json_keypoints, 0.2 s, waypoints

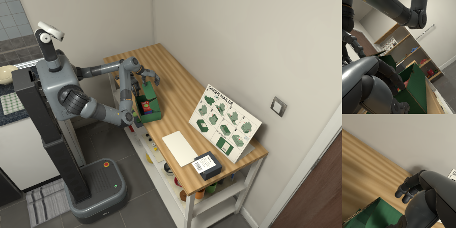R 572 5 1069, 5 -2 -100, 98 -19 5, 55, tips 17 10 124, 27 82 125, 6 81 125, -16 82 121. L 488 97 934, 1 -61 -79, 0 79 -61, 24, tips 16 -27 123, 25 -67 125, 6 -67 125, -13 -41 67. Base. Camera 48 -1223 2113, 34 62 -71, 87 -48 0
{"right": {"points": [566.5, 6.8, 1188.9, 535.5, 11.9, 1067.2, 608.8, -2.4, 1070.9], "thumb": [16.8, 10.2, 123.8], "index": [26.7, 81.5, 124.6], "middle": [5.6, 81.4, 124.7], "ring": [-15.7, 81.8, 120.9]}, "left": {"points": [486.4, 170.2, 1029.0, 487.6, 114.7, 920.4, 487.5, 80.1, 946.8], "thumb": [16.3, -27.0, 123.1], "index": [25.4, -67.3, 124.6], "middle": [5.6, -66.8, 124.6], "ring": [-13.1, -40.5, 66.6]}, "base": [0.0, 0.0, 0.000]}

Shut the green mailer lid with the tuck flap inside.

{"right": {"points": [579.5, 5.1, 1177.8, 541.1, 12.2, 1059.3, 607.9, -1.4, 1056.5], "thumb": [16.7, 14.5, 123.8], "index": [26.7, 79.5, 124.6], "middle": [5.6, 80.4, 124.7], "ring": [-15.7, 78.9, 120.9]}, "left": {"points": [488.3, 167.9, 1020.9, 488.3, 113.5, 912.1, 488.5, 81.1, 935.6], "thumb": [15.7, -27.4, 122.6], "index": [25.3, -67.4, 124.6], "middle": [5.6, -59.8, 123.7], "ring": [-13.3, -40.5, 66.7]}}
